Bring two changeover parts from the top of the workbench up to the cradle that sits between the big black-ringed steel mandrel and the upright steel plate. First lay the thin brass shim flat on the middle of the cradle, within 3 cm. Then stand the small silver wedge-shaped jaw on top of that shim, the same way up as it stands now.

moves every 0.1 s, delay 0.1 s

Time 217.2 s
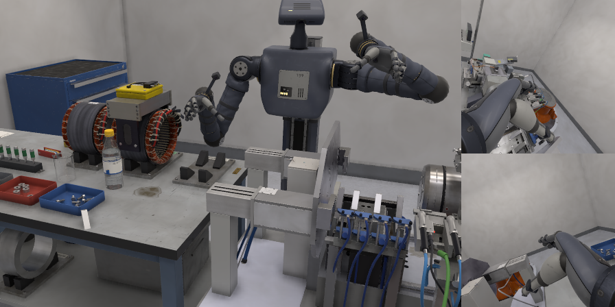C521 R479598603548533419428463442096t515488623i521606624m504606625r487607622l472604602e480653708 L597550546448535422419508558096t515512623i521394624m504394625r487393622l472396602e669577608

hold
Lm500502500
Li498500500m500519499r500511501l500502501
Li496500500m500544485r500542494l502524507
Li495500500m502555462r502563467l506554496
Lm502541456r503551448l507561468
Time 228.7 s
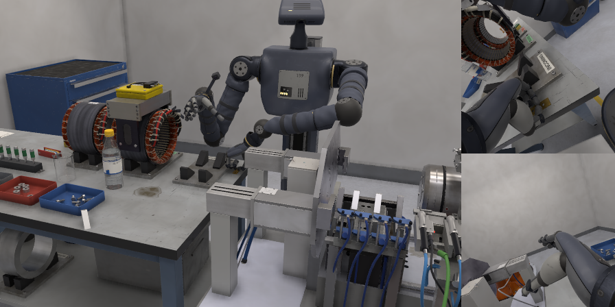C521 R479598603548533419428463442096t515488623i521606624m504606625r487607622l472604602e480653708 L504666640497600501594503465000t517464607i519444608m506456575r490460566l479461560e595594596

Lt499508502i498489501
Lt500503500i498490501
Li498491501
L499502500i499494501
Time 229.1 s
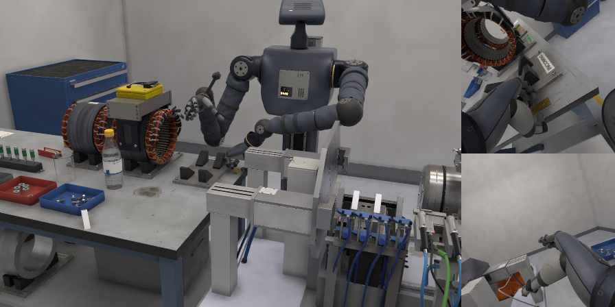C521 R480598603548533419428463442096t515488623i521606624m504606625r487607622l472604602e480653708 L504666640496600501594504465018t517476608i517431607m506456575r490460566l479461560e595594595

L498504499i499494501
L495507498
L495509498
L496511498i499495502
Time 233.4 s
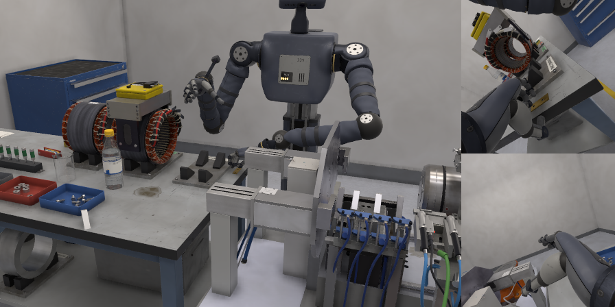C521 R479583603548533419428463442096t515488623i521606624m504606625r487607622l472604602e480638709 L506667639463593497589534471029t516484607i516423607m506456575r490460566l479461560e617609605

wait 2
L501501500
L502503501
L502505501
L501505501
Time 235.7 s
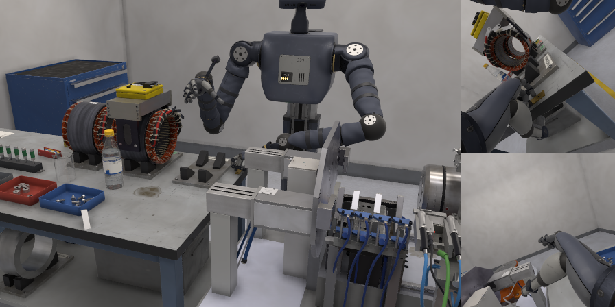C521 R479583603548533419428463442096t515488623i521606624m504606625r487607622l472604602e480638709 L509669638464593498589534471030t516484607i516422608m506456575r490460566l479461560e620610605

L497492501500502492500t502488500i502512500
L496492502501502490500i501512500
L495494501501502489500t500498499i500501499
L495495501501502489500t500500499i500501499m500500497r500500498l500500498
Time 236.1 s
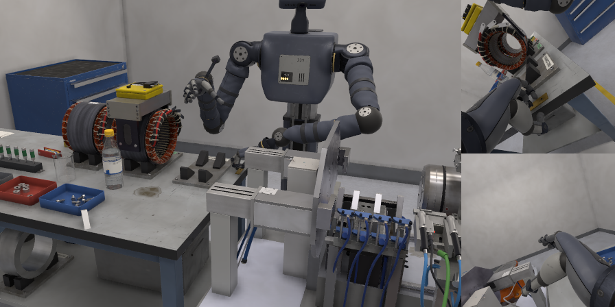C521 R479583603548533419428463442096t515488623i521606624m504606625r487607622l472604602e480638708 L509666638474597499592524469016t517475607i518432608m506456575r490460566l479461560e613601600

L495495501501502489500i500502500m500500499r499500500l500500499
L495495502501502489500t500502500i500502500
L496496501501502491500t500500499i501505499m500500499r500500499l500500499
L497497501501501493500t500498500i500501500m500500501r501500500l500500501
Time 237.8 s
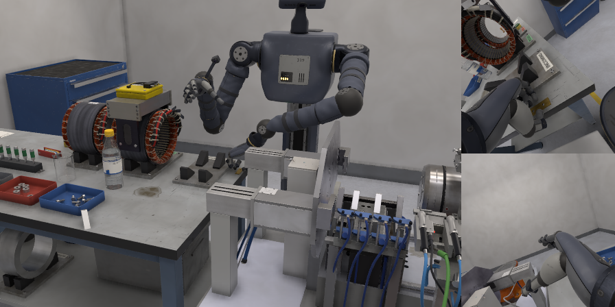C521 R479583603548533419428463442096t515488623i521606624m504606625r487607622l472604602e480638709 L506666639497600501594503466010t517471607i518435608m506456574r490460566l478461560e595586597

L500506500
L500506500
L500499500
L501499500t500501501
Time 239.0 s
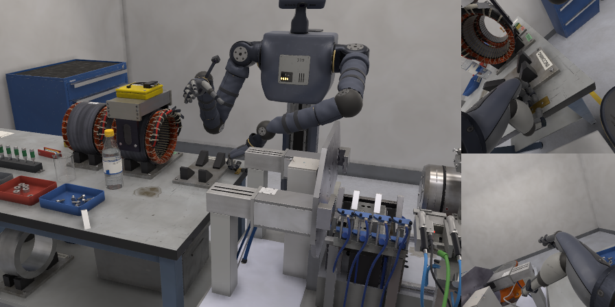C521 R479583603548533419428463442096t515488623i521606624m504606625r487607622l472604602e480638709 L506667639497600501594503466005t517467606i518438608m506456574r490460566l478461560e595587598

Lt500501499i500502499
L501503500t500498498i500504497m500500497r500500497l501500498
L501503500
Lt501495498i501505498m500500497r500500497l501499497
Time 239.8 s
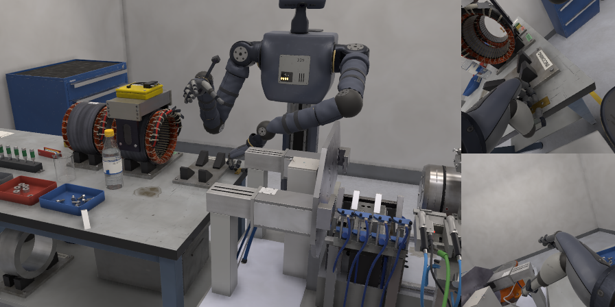C521 R479583603548533419428463442096t515488623i521606624m504606625r487607622l472604602e480638709 L506667639497600501594503466005t517468606i518439608m506456568r490460561l479461555e595587598

Lm500500497r500500497l500500498
hold
Lm500500497r500499497l500499498
L501499500
L502496499m500499498l500499499
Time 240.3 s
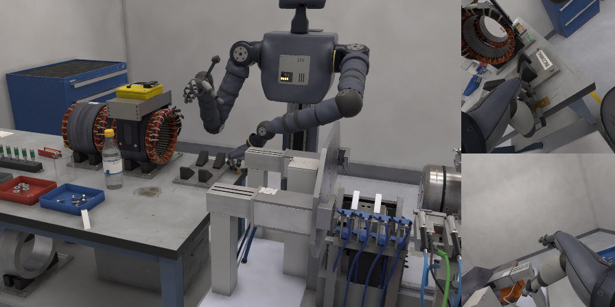C521 R479583603548533419428463442096t515488623i521606624m504606625r487607622l472604602e480638709 L506667639497600501594503466005t517468606i518439608m506456565r491459557l479460552e595587598

L503490498500499501500r499499499l500499499
L505482496499497502500
L509475493498495503500
L514469489498494504500m500500499r500498499l500499499
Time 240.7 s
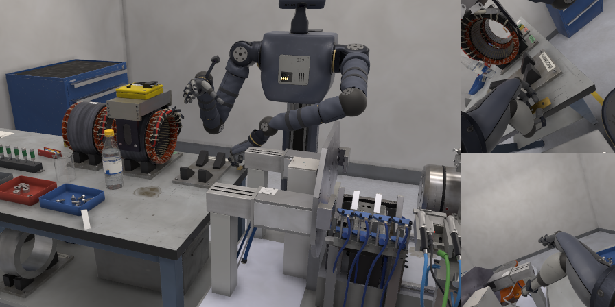C521 R479583603548533419428463442096t515488623i521606624m504606625r487607622l472604602e480638708 L508662638495600500595505468006t518468607i518440608m506455563r490458556l478459551e599586596

L519462486497492505500
L522457483497490506500
L524454481497489507500
L525454480497489507500e543487497
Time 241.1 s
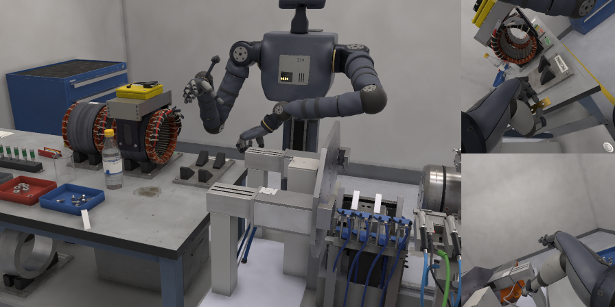C521 R479583603548533419428463442096t515488623i521606624m504606625r487607622l472604602e480638709 L516645631487599495597512481006t518468607i518440608m506455562r490457555l478458551e613583593

L525455479497488507500e542485499
L525456478497487508500e541485502
L524456477498487508500
L523456476498487507500
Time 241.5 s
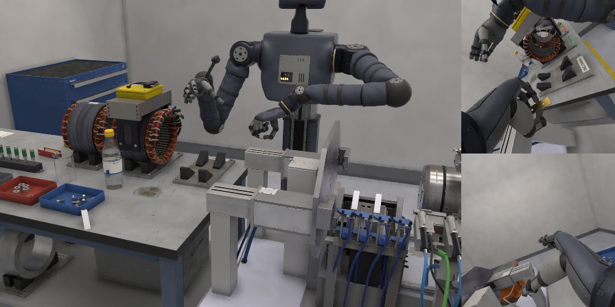C521 R479583603548533419428463441096t515488623i521606624m504606625r487607622l472604602e480638709 L527625622477596487597523498006t518468607i518440608m506455562r490457555l478458551e632577593

L523458474499486506500
L521459471500485506500
L519460467500484506500
L518462464500483504500e520481508
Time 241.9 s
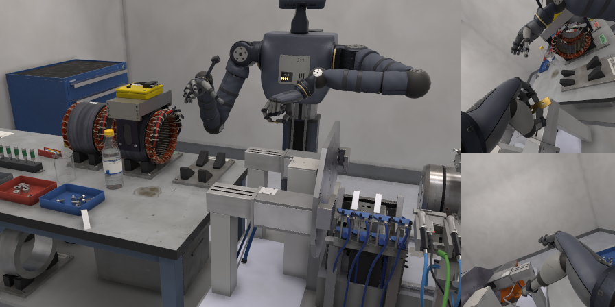C521 R479583603548533419428463442096t515488623i521606624m504606625r487607622l472604602e480638708 L536606609471594480593533519006t518468607i518440608m506455562r490457555l478458551e648570596

L517467461501482502500e516478506
L516471457501481501500
L518474456500482499500
L523475457498485498500
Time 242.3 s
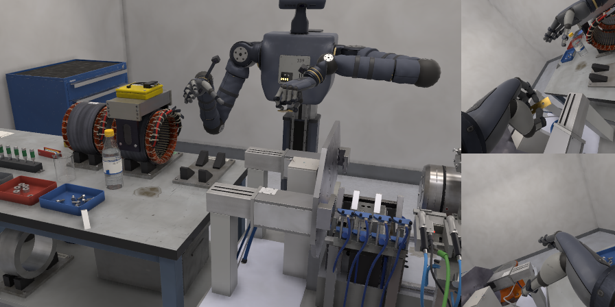C521 R479583603548533419428463442096t515488623i521606624m504606625r487607622l472604602e480638708 L544592591474593474583535543006t518468607i518440608m506455562r490457555l478458551e656562599

L529476460497488499500
L534477464497490500500
L538478468496492500500
L541479469496494501500e530494523
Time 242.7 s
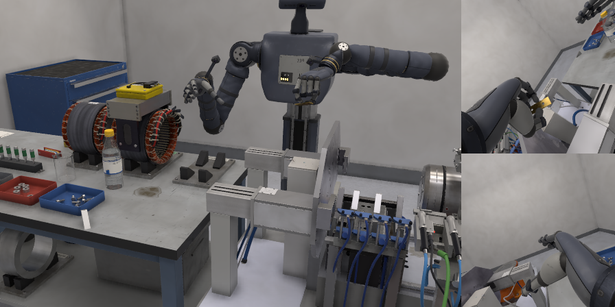C521 R479583603548533419428463442096t515488623i521606624m504606625r487607622l472604602e480638708 L557582574480592467575536556006t518468607i518440608m506455562r490457555l478458551e664558604

L543482470497494501500
L544487469498494502500
L543495468500494503500
L543504466502493503500
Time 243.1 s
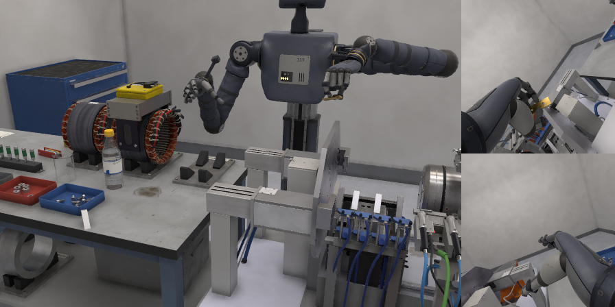C521 R479583603548533419428463442096t515488623i521606624m504606625r487607622l472604602e480638709 L576575561481590461568540561006t518468607i518440608m506455562r490457555l478458551e677557614

L539515465505492503500
L533526466507492502500
L525536469509491502500t500495497
L518543471511491502500
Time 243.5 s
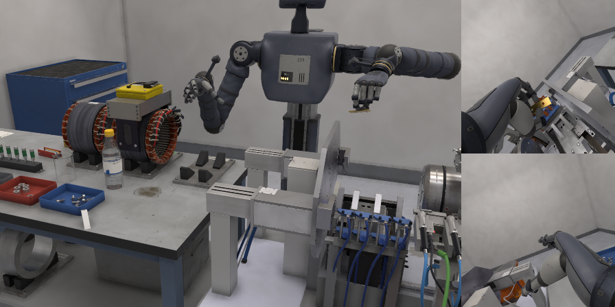C521 R479583603548533419428463442096t515488623i521606624m504606625r487607622l472604602e480638709 L592583546482593467559537571006t518468607i518440608m506455562r490457555l478458551e683560621

L513548474511491501500e493506490
L509550476511491501500e489507488
L506550478511492501500e486508485
L503552481511492500500
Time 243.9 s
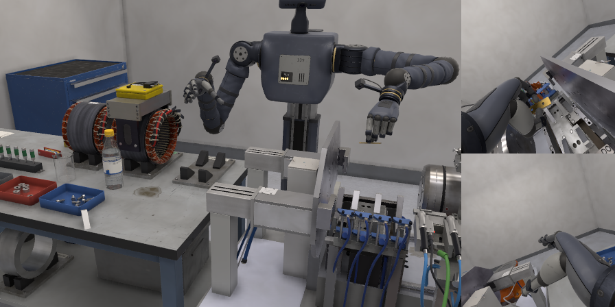C521 R479583603548533419428463442096t515488623i521606624m504606625r487607622l472604602e480638709 L597604535483597481548525584006t518468607i518439608m506455562r490457555l478458551e680563617

L502553483510492499500
L501554484509493499500
L500551486508494499500
L499548489507495499500
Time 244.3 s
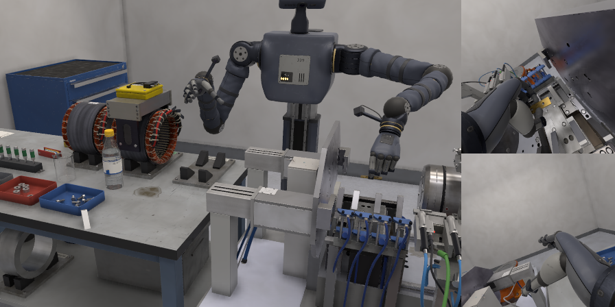C521 R479583603548533419428463442096t515488623i521606624m504606625r487607622l472604602e480638708 L598628529485599495539511592006t518468607i518439608m506455562r490457555l478458551e672569610

L499543492505496500500e484512490
L500537495503498500500
L500527497501499499500
L500519499
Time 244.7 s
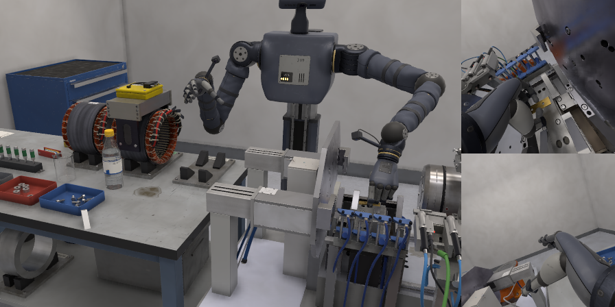C521 R479583603548533419428463442096t515488623i521606624m504606625r487607622l472604602e480638708 L598646526486599502535504594006t518468607i518439608m506455562r490457555l478458551e665575606

L500511500500499500500
hold
L500500500
hold
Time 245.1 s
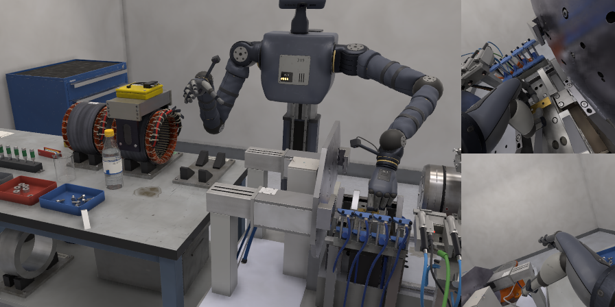C521 R479583603548533419428463442096t515488623i521606624m504606625r487607622l472604602e480638708 L598650525486599502534503594006t518468607i518439608m506455562r490457555l478458551e663577605

hold
L500501500
L500503501499500498500
L500505501499500497500
L500506501499500497500
L500506501499500497500
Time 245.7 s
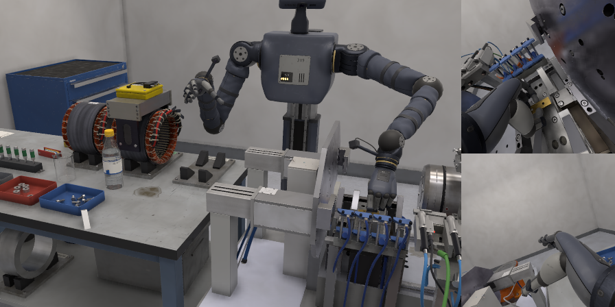C521 R479583603548533419428463442096t515488623i521606624m504606625r487607622l472604602e480638708 L598651526488599501534503594006t518468607i518439608m506455562r490457555l478458551e663578605

L500505502499500497500
L500505502499500498500
L500506501
L500506500
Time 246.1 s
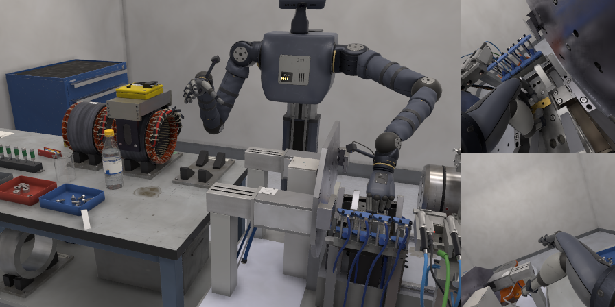C521 R479583603548533419428463442096t515488623i521606624m504606625r487607622l472604602e480638708 L598653526492600499534503594006t518468607i518439608m506455562r490457555l478458551e662579605

L500505500
L500505500
L500500500
hold
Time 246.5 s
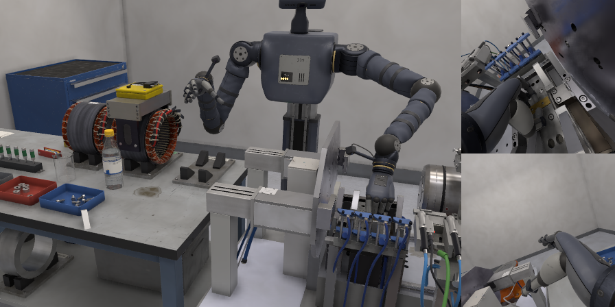C521 R479583603548533419428463442096t515488623i521606624m504606625r487607622l472604602e480638708 L598655526492600499534504594006t518468606i518439608m506455562r490457555l478458551e661580605

hold
hold
hold
hold
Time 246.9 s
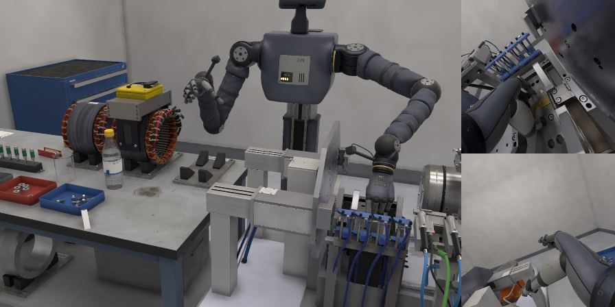C521 R479583603548533419428463442096t515488623i521606624m504606625r487607622l472604602e480638708 L598655526492600499534504594006t518468606i518439608m506455562r490457555l478458551e662579605

Lt499498499i500503499
Lt500499500i500501500
Lt500501500i500499500
Lt500503500i500497500
Lt500505500i500495500
Lm500501504r500501502l500501501
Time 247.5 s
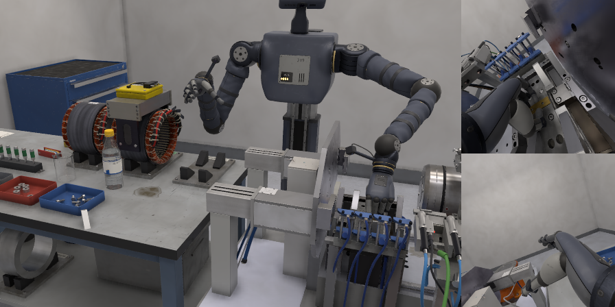C521 R479583603548533419428463442096t515488623i521606624m504606625r487607622l472604602e480638708 L598655526492600499534504594009t518470606i518437608m506455562r490457555l478458551e662579605

Lm500501505
Ll500501501
L500497500r500500502l500500501
L500493500l501500501
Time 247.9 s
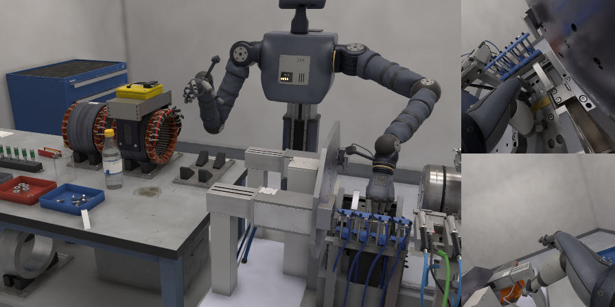C521 R479583603548533419428463442096t515488623i521606624m504606625r487607622l472604602e480638708 L598655526492600499534504594013t518473606i518434608m506456567r490458557l478459552e662579605

L500485500m500500503r500500503l501500503
L500477501499500500500i499499500m500500505r500500503l500500503
L500470501496500500500m500500505r500502505l501502505
L500466501493500500500m500500504l500501503
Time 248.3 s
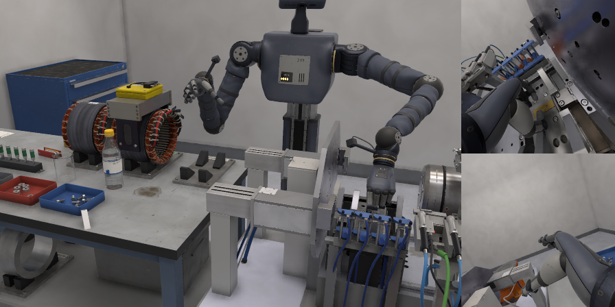C521 R479583603548533419428463442096t515488623i521606624m504606625r487607622l472604602e480638708 L598647526492600498534505594013t518473606i517434608m506456571r490458561l478459555e663577605

L500467501492500499500r500502503
L500474502493500499500r500500502l500500502
L500483501496500500500r500500502
L500492500
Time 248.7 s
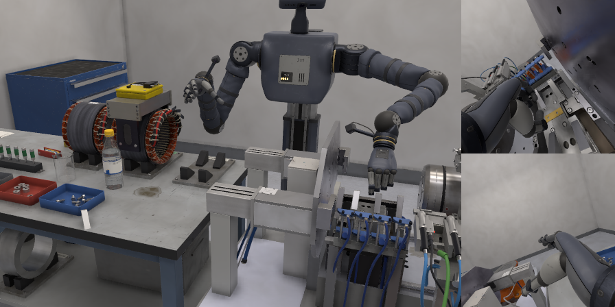C521 R479583603548533419428463442096t515488623i521606624m504606625r487607622l472604602e480638708 L598635526493599487534515593013t518473606i517433608m506457574r490460565l478460558e668574608

L500498500499500500500
hold
hold
L500500500
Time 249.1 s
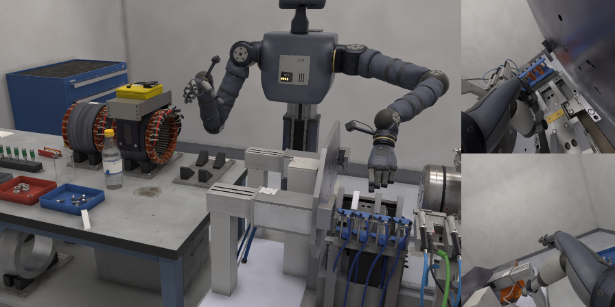C521 R479583603548533419428463442096t515488623i521606624m504606625r487607622l472604602e480638708 L598634526493599486534516593013t518473606i517433608m506457574r490460566l478460559e669573608

Rt504502501i500502499
Rt531521502i501510496m500507499r500502499
Rt555551491i503526485m500518496r499512496l498504498
Rt554578471i505533477m500531489r497520491l494509493
Rt520588454i505528477m500537480r496532480l490515487
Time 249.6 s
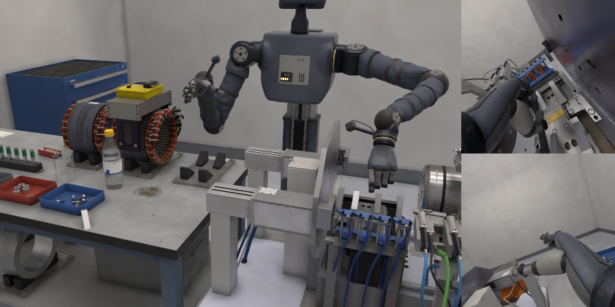C521 R479583603548533419428463442086t560520621i523622616m504619623r487614619l471606601e480638708 L598634526493599486534516593013t518473606i517433608m506457574r490460566l478460559e669573608

Rt489567461i503517483m501524485r496524482l490515485
Ri501507492m501511491r498514488
Rt489512493m500504496r499501499l498503496
Rt493501503i501494506m500482513r500491508l499502498
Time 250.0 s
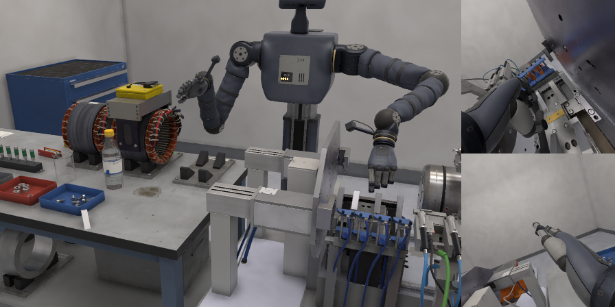C521 R479583603548533419428463442031t562599577i526640601m505649606r483642600l461619590e480638708 L598634526493599486534516593013t518473606i517433608m506457574r490460566l478460559e669573608

Rt491492511i502484513m500430519r503450521l502481512
Rt484485515i503480514m501396486r506407498l510440510
Rt478483512i502483511m501416447r507411457l516420479
Rt481488506i501490505m501461445r505450441l512442453
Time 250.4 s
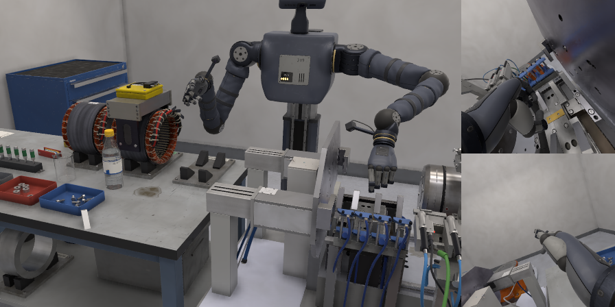C521 R479583603548533419428463442000t548589590i528619618m505558611r486565615l468576605e480638708 L598634526493599486534516593013t518473606i517433608m506457574r490460566l478460559e669573608

Rt488494502r502488461l508480458
Rt496497500i500498500r500499487l503499482
Rt499497501i500499500m500500494r500500494l501501495
R498501498499501501500t500499500i501501499l501501496 L500497500
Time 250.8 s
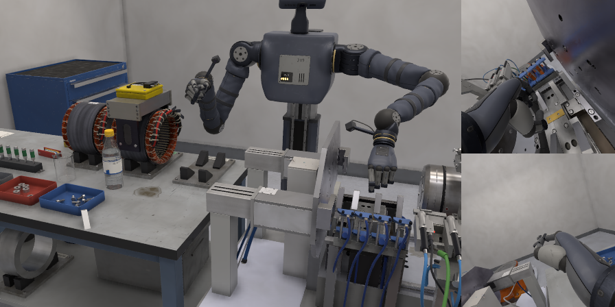C521 R479583603548533419428463442000t533581594i528608623m505540568r490537563l478537558e480638708 L598634526493599486534516593013t518473606i517433608m506457574r490460566l478460559e669573608

R493503495498503503500t500499501l500501497 L501492501
R487505490498505505500t500499500 L501486502499500500500
R481507486497507507500 L501481502498500500500e504491502
R475510482496509509500i500504498 L502476502498500499500
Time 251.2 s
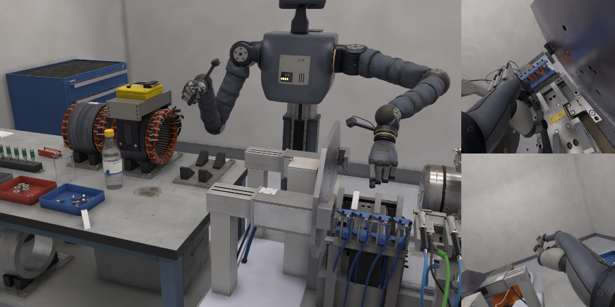C521 R475584599542534416427458447000t533579595i529606624m505540564r490537559l478538555e481638708 L598629527493599485534517593013t518473606i517433608m506457574r490460566l478460559e670572609

R469512478497511511500 L503471503498500499500
R465512474498513511500 L503468505497500500500
R463512473499514511500 L503467506497500500500
R462512472501515511500 L505467506497499499500
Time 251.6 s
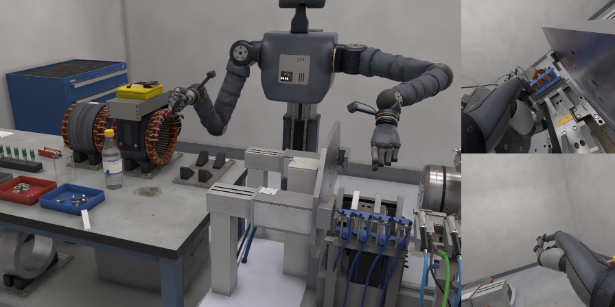C521 R460590589522535409427444461000t533578595i528606624m505540563r490537559l478538555e483638703 L600617528493598481534520592013t518473606i517433608m506457574r490460566l478460559e673568611

R461511472503516510500 L505468508497500499500
R461511471505515509500e501494468 L505468510496500499500
R461510471506515509500e492490471 L506469511496500500500
R460509471507515509500e491487469 L506470513496500500500
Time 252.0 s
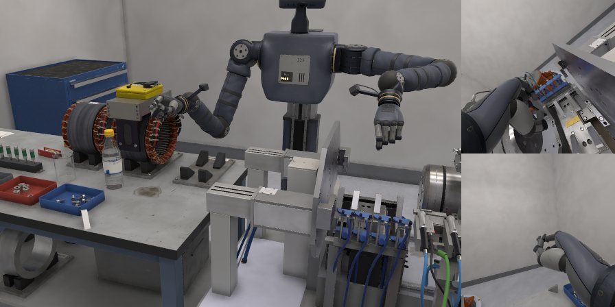C521 R443595576496542409429435473000t533578595i528606624m505540563r490537559l478538555e485637691 L602603532495597475534525591013t518473606i517433608m506457574r490460566l478460559e677565614

R459509471508515508500e491484468 L507470514496500499500
R460508471509515507500e492481465 L507471515497500499500
R460507472511514506500e489476466 L508472515497499499500
R460507472513513505500e488471465 L508472516496500499500
